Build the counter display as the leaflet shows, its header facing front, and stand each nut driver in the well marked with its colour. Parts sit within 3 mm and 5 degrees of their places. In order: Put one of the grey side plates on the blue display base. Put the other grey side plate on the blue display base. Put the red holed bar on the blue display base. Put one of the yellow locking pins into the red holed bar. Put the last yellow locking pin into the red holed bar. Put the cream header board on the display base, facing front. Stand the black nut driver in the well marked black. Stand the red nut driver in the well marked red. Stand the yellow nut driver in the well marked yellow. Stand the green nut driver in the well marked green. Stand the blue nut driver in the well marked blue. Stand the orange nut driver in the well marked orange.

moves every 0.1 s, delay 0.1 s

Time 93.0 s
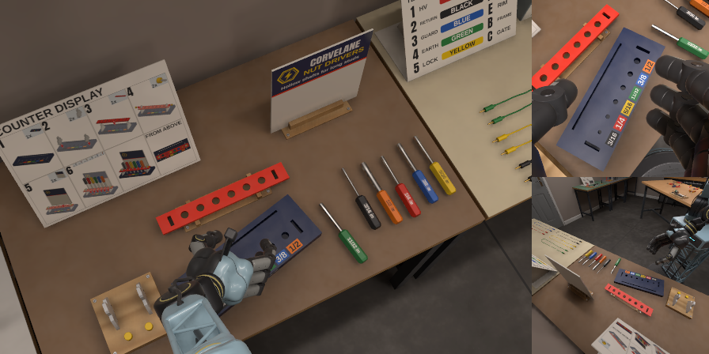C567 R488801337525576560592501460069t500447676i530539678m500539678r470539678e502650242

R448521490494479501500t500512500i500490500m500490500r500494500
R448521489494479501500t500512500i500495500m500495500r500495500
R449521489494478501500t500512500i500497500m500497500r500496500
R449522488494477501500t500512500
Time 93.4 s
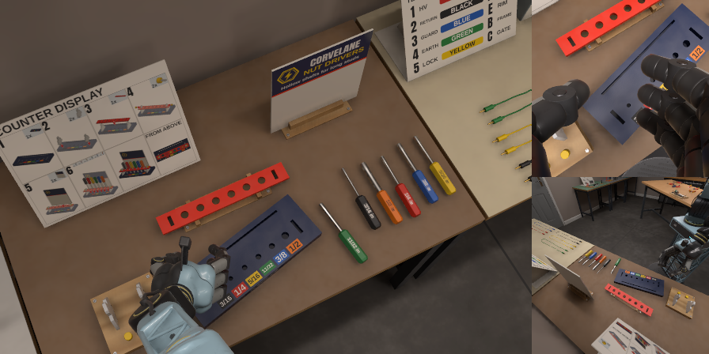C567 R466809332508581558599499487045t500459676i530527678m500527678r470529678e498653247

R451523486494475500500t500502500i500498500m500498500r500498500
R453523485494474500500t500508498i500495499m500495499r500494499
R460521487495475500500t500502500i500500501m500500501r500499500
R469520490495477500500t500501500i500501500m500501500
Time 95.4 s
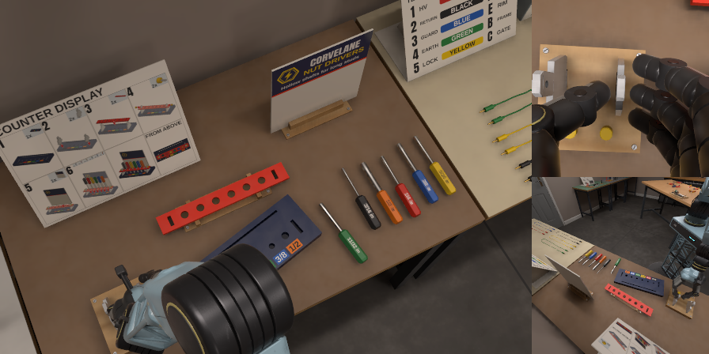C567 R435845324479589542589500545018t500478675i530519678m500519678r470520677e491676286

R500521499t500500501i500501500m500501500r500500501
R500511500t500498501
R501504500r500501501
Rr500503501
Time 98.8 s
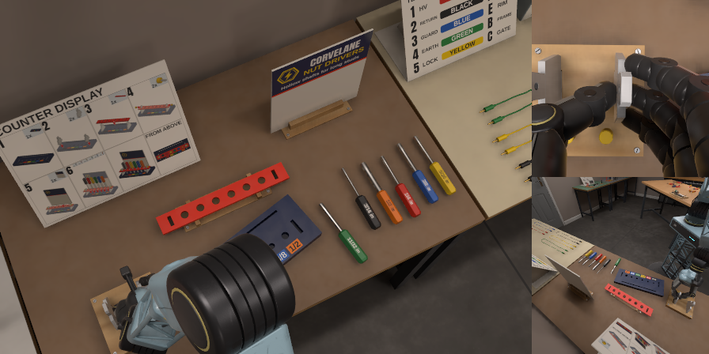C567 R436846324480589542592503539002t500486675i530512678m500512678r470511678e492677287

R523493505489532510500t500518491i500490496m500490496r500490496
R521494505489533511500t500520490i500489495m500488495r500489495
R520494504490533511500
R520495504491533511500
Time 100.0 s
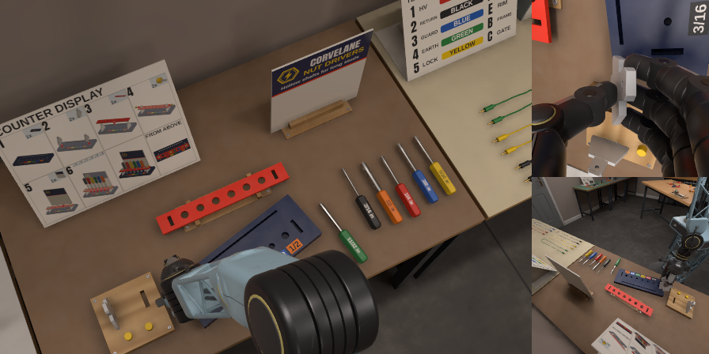C567 R460839329485595527542531415002t500487675i530512677m500512678r470510677e514670282

R517498507493533511500
R517498507493533511500
R517498509493533511500
R517499509493533511500
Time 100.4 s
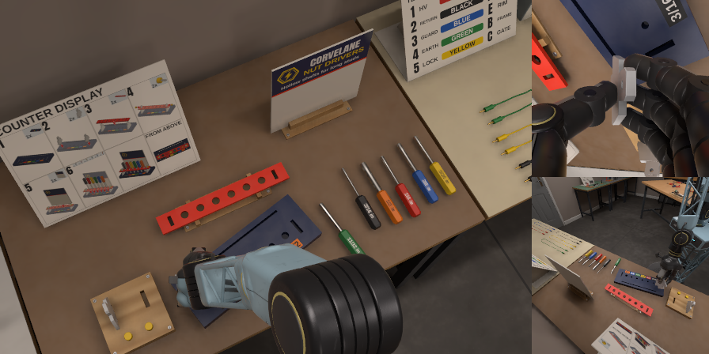C567 R467838333482595525493524403002t500487675i530512677m500512678r470510677e520670281

R517500509493533511500
R518500510493533511500
R518500510493533511500
R518500510494533511500
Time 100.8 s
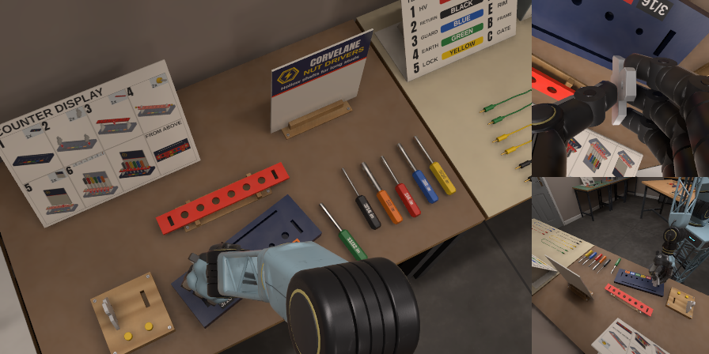C567 R473838336479595525446510416002t500487675i530512677m500512678r470510677e525670281

R518501510494534511500
R517500511494533511500
R520501511494533511500
R521502511494533512500
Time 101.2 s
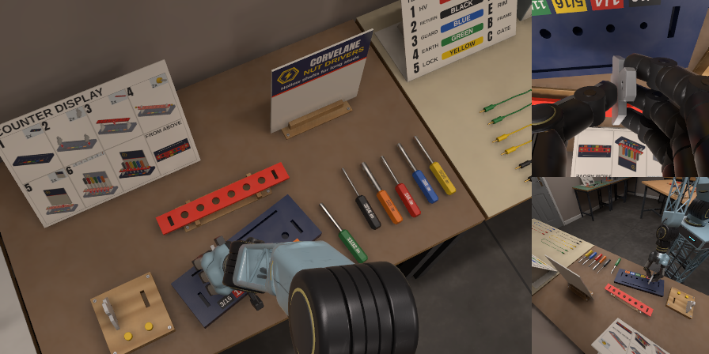C567 R480838341477594527413493451002t500487675i530512677m500512678r470510677e526670281

R518502510494533512500
R519502511495533512500
R521503511495533513500
R518503511495533513500
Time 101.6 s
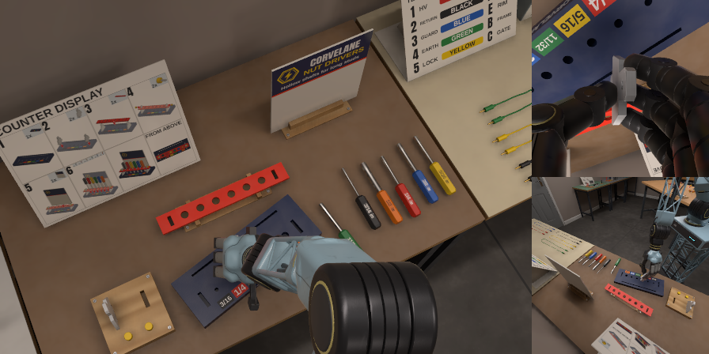C567 R489839346475592530403474498002t500487675i530512677m500512678r470510677e529671282

R520503512495533513500
R520503511495533513500
R520503511495533514500
R520504511496533514500
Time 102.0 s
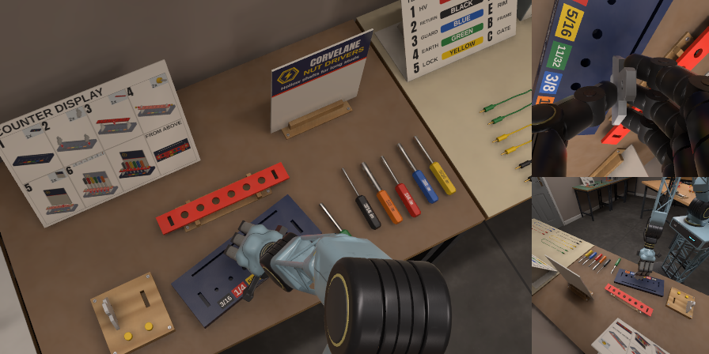C567 R496841350474590536420459544002t500487675i530512677m500512678r470510677e535673283

R520504511497532515500
R518504511497532515500
R519503512497532515500e512507504
R519503511497532515500
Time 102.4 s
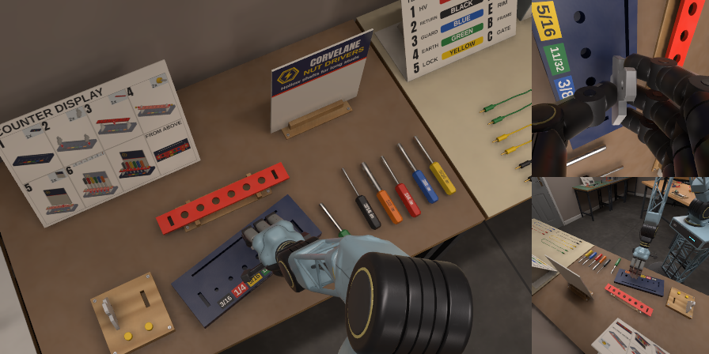C567 R504842355474586543458450576002t500487675i530512677m500512678r470510677e542676285

R518504511498532516500
R519504511499532516500
R519504511499532516500t500519491m500487494r500490496
R518503510500532516500
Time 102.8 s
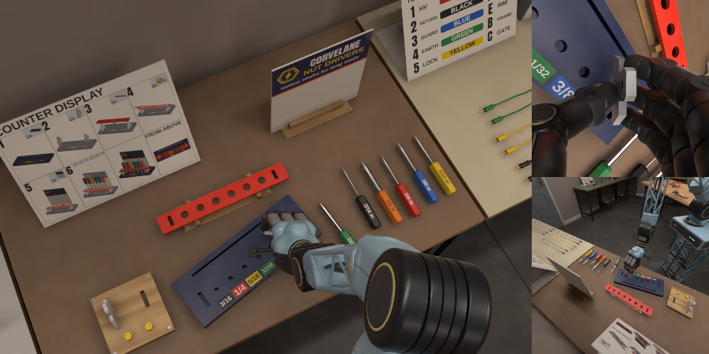C567 R512844360477583551509449586002t500487675i530512677m500512678r470510677e548679287

R518503510501532517500
R518503509501531517500
R517503508502528515500
R514503506502524512500
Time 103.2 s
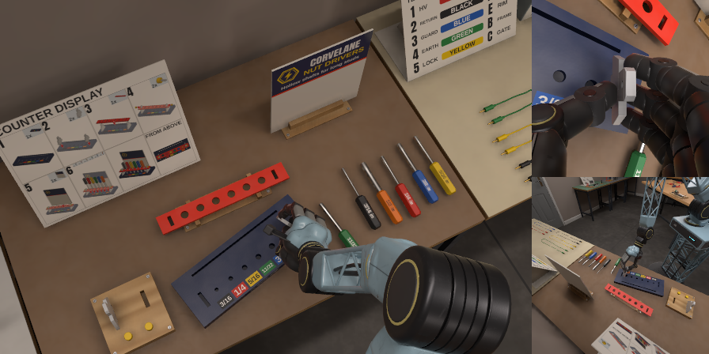C567 R519845365483578560557458571002t500486675i530512677m500512678r470510678e555683288

R509506504502516508500
R505509502501509505500
R502507501501504502500t500517492i500491496m500488495r500491496
R501503500t500513495i500493498m500491496r500493498
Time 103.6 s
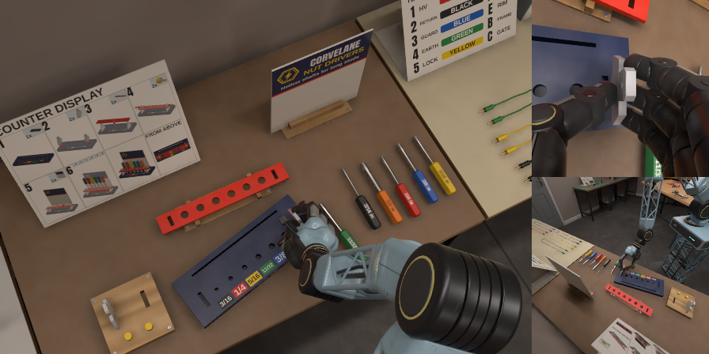C567 R524848367489575565578466553002t500486675i530512677m500512678r470510678e559688290

hold
Rr500493497
Ri500493497
R497500498504499499500
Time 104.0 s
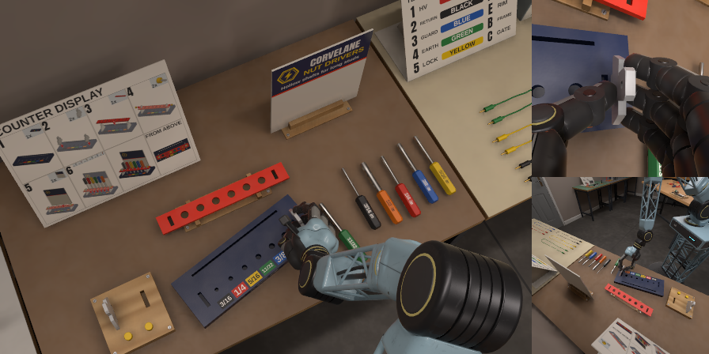C567 R524848367490575565578466552003t500486675i530512678m500512678r470510678e559689291

R495500496507497497500
R495501495509497497500t500515494i500492497m500490496
R495501496508497497500t500513494i500493497
R497503495505498499500t500514494i500492497
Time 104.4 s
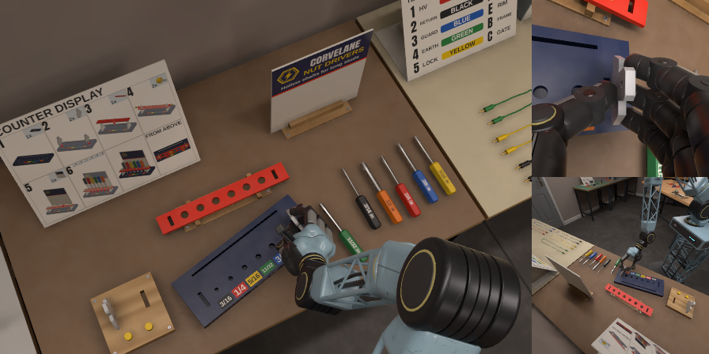C567 R522848366490569572576458551003t500486675i530512678m500512678r470511678e560691293

R498503495t500513494i500493497
R499504495500500501500
R500503497498500502500
R502502500496499506500
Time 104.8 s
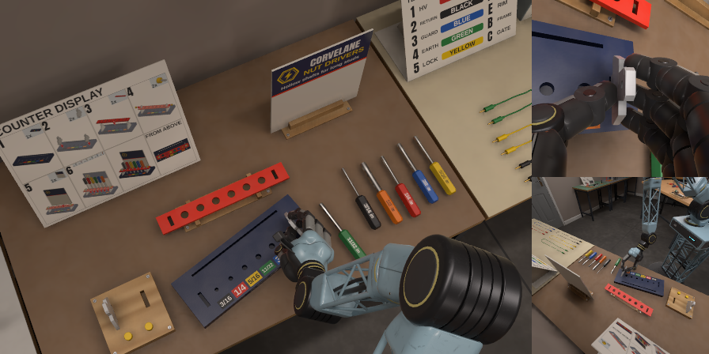C567 R522850364489567573575457551003t500486675i530512678m500512678r470511678e562694295

R505501503492498509500
R507501506488498509500t500514494r500491497
R506501508486499508500t500516493i500492497m500489495r500490496
R504503508485499506500t500519491i500491496m500487494r500489495
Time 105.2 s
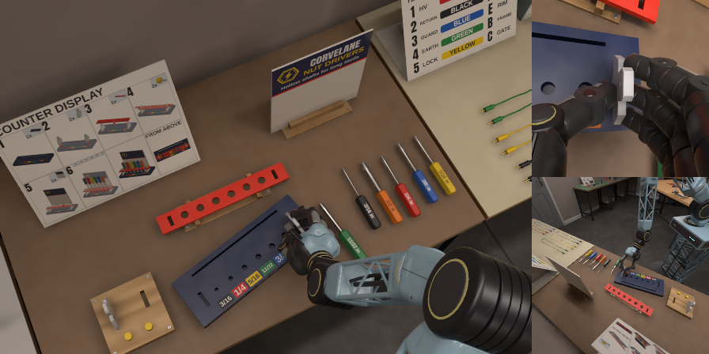C567 R523850366480574564578472556003t500486675i530511677m500512678r470511678e569693290

R503505508486499504500t500517492i500491497m500488495r500490496
R501506506491499502500t500514494i500493498m500490496r500492497
R500506503496500501500t500516493i500492497m500489495r500491496
Rt500515493
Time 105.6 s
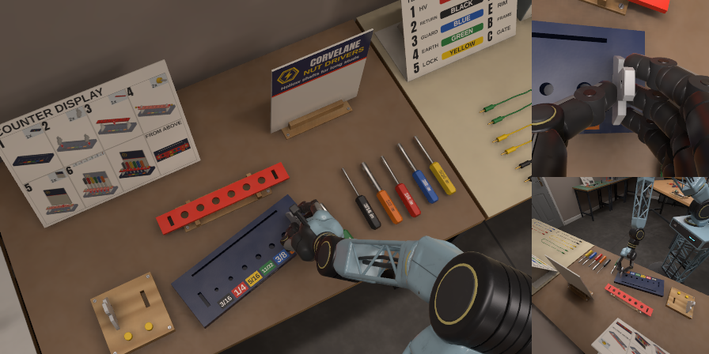C567 R524853368476582552578485561003t500486675i530512678m500512678r470511678e571693288

R500501500t500513494i500493497m500490495r500493497
Rt500514494r500492497
Rt500513494r500493497
Rt500510496i500495498m500493497r500495498
Rt500503499i500498499m500497499r500498499
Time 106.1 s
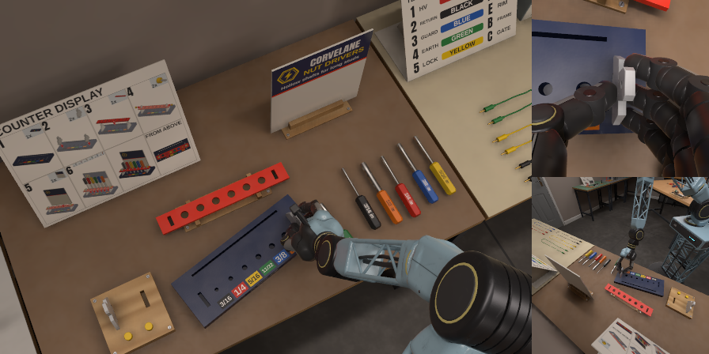C567 R524853368476582552578485560004t500486676i530513678m500513678r470511678e571694289

Rt500499500i500501500m500501500r500501500
hold
Rt500499500r500501500
R500501500501500501500t500499500i500501500m500501500
R500499500t500497500i500503500m500503500r500503500
R500491500500500500500t500493500i500508500m500507500r500508500
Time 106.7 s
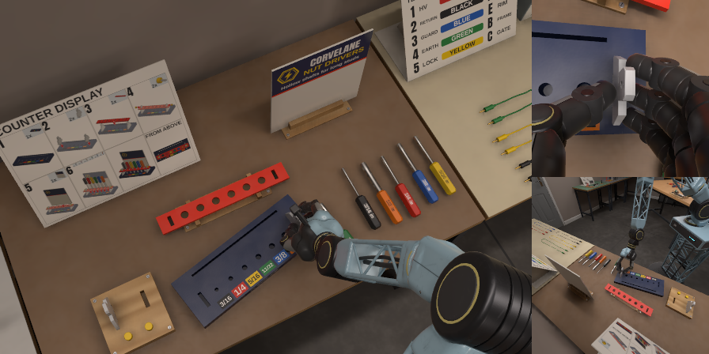C567 R524854368475582552579486560007t500484676i530514678m500514678r470513678e572694289

R499481500499500499500t500489500i500511500m500510500r500511500
R499470500m500509500r500510500
R499461499
R496450498501500501500
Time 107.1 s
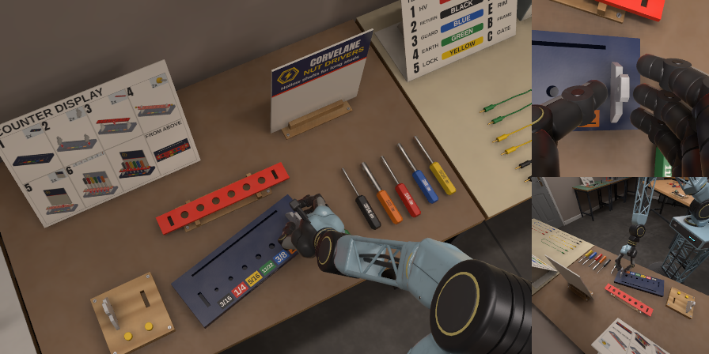C567 R523845368476582552578485560027t500474676i530524678m500524678r470523678e570688285

R488443496502500502500
R476446493503500502500r500501500
R463454489504501503500
R450468485504501503500
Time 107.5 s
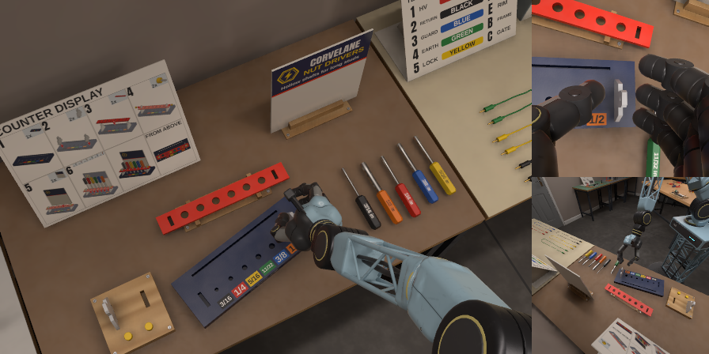C567 R517823366474580554579485559030t500473676i530525678m500526678r470525678e565674270

R444480482504501503500
R442493481503501503500
R442500480503501503500
R442506478502501502500e473501516
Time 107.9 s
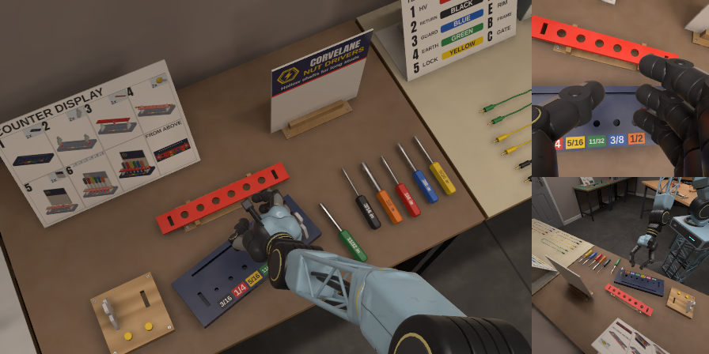C567 R494816359473576559581485557030t500473676i530525678m500526678r470526678e551665266

R441509477502501502500e476506520
R443512476501501502500e473508523
R444514476501501502500
R444514475500502502500
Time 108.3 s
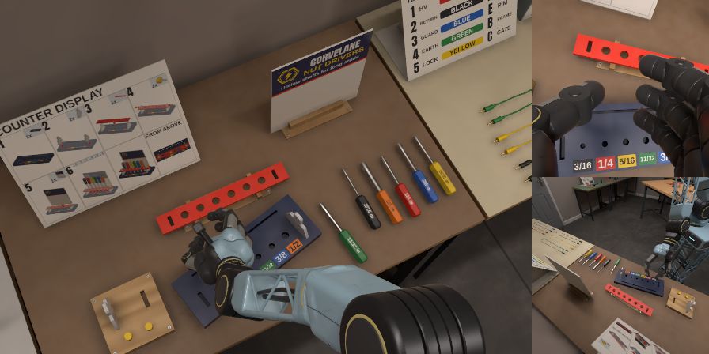C567 R471819349472574561582486555030t500473676i530525678m500526678r470526678e539667273

R444515474500502502500
R444515472499502502500
R445515470498502501500
R446514469497502501500
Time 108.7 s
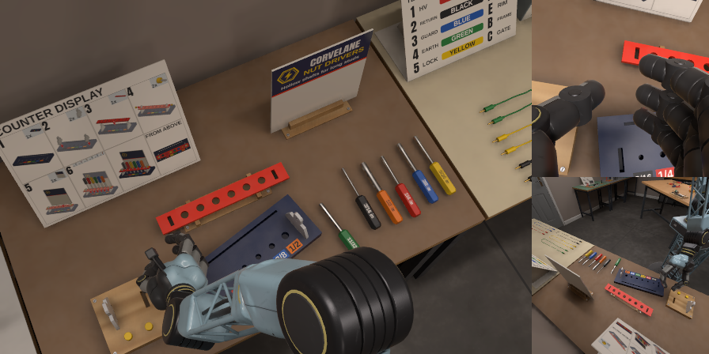C567 R448826338472574562584489553030t500472676i530525678m500526678r470526678e523671283

R446514467496502501500
R448512465493503501500
R451510463490504500500
R461507468487504499500e462495487
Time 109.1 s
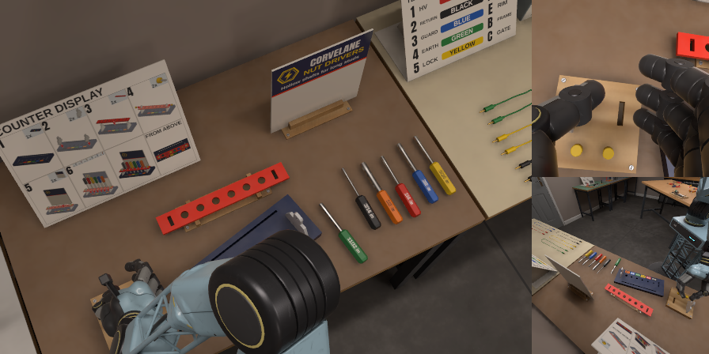C567 R427831324473578557587493550030t500472676i530525678m500526678r470526678e504676289

R474506477485504498500e471490482
R487506488487503498500e484494488
R495510495492502498500
R500509500496501499500
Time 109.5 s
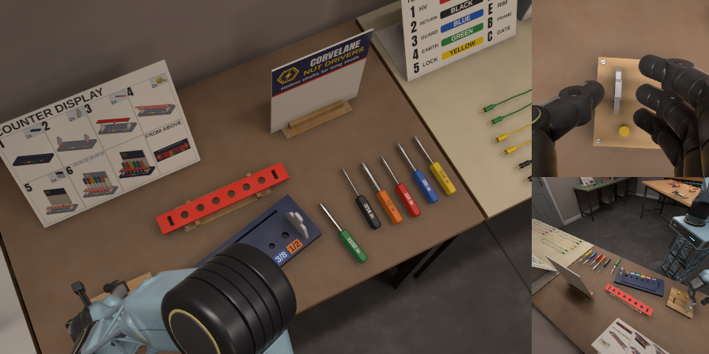C567 R417834314478587544589499546030t500472676i530525678m500526678r470526678e491674284

hold
hold
hold
R500500500
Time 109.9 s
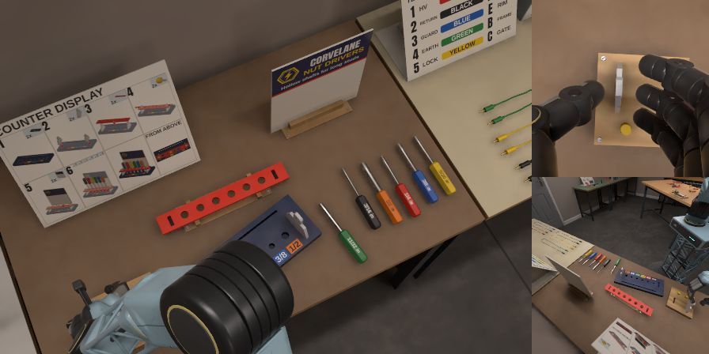C567 R417836314479588542589500545030t500472676i530525678m500526678r470526678e491676285

hold
R500504499t500503500i500497500m500498500r500498500
R500516499t500505500i500495500m500495500r500495500
R500528499i500495500
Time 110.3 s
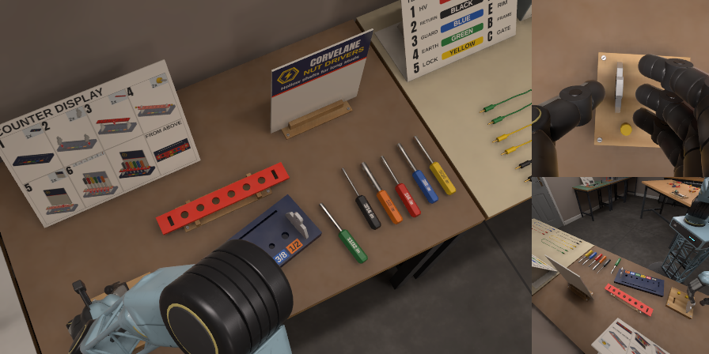C567 R417837314479588542589500545028t500474676i530524678m500525678r470525678e490676285

R499535500t500501500i500499500m500499500r500499500
R499535500t500507498i500496499m500497499r500497499
R500529499t500501500i500499500m500501500r500501500
R501520499t500505498i500497499m500497499r500497499
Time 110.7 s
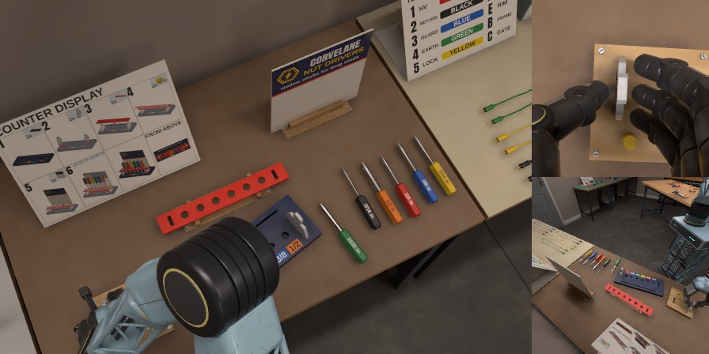C567 R417851314479588542589500545019t500479675i530520678m500521677r470521678e487688296

R501509499t500498501i500501501m500501501r500501501
Rt500501500i500499500r500500501
Rt500504499i500498499m500499499r500499500
Rt500499501i500501500m500499500r500500501
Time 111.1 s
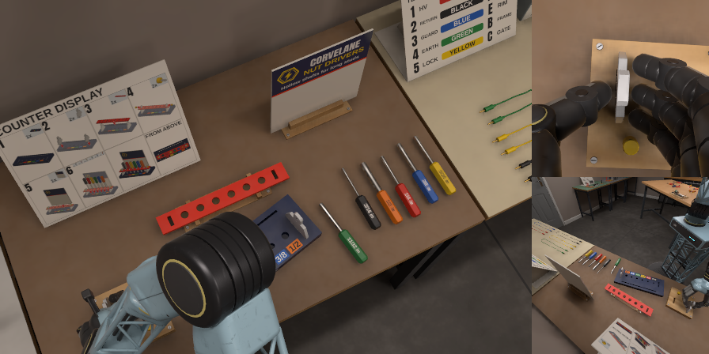C567 R417854314479588542589499545019t500479675i530519678m500521678r470520677e486692300

R500503500t500500501i500498500m500497500
R500505500t500502501i500497501m500497501r500498501
R500506500t500504500m500496500
Rt500505500i500495500m500495500
R499503499t500505500i500495500m500495500r500498502
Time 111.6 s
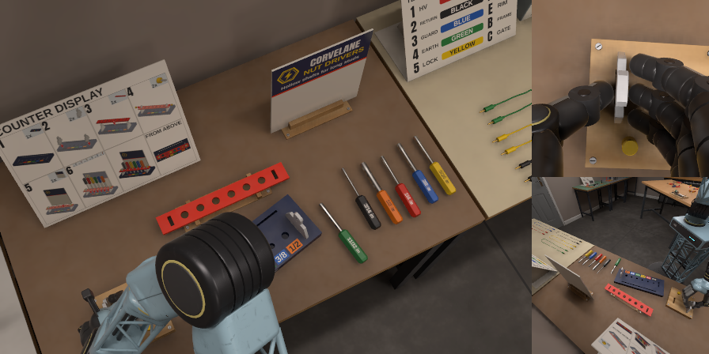C567 R417854314480588542589499545013t500482676i530516678m500518678r470519677e485692300

R499495499t500504500i500495500m500495500
R500486499499500502500t500499500i500495500m500495500r500497501
R502476500498499503500t500499500i500500499m500499500r500495500
R507472502496497505500r500494500
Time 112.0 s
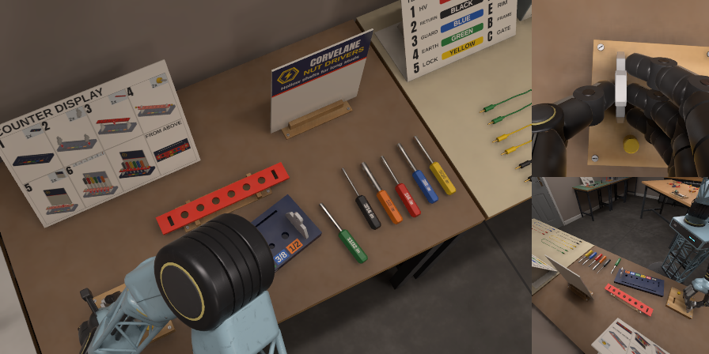C567 R417852314479589541589500545006t500484676i530512679m500513679r470518678e486690298

R515477505494494508500r500495500e537475485
R527486509493492510500r500494500e544481490
R538492509493493509500r500494500e549487494
R544495509495494507500t500502499m500499499r500499499e552494498
